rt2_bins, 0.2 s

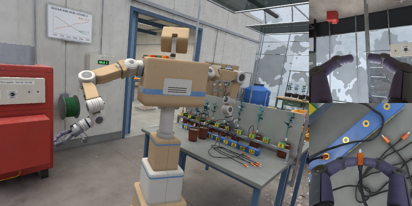R 20 -613 114, -10 -38 -92, -96 28 -1, 7, tips 0 -12 130, 0 11 131. L -276 680 212, -18 84 -51, -98 -21 0, 25, tips 0 21 130, 0 -20 131. Base. Camera -1285 517 625, 94 -30 -18, -29 -95 9

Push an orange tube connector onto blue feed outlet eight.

0 130 125 134 150 120 78 255 128 128 128 128 128 128 128 128 128 128 128 128 205 128 128 128 128 128 128 128 128 128
